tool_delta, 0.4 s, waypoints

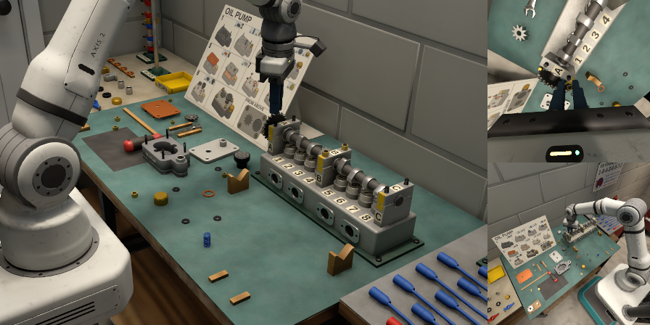R 77 527 1211, 0 100 0, -31 0 -95, 12. Base. Camera 709, 1 48 88, 100 -1 0

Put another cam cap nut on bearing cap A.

R500500522500500500494 B501500500
